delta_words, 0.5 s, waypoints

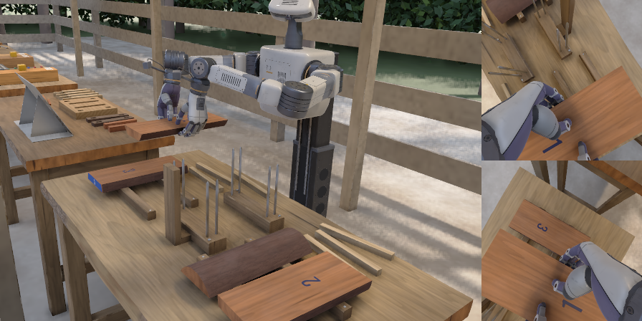R -249 437 1537, 23 70 -68, -47 69 55, 26, tips 16 28 124, 21 70 126, 4 69 126, -13 68 122, -28 67 109. L -195 436 1463, -57 70 43, -38 -69 62, 27, tips 16 -28 123, 21 -70 126, 4 -69 126, -12 -68 122, -28 -66 109. Base. Camera 688, 1 35 94, 100 -3 0

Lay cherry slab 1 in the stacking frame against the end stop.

R right 6 up 2 near 5 tipaway 0 close 15t498515495i500486496m500492497r501496499l500498500 L right 2 up 3 near 1 tipaway 0 close 15t498485496i499514496m500507498r501506498l501503500 B500604499
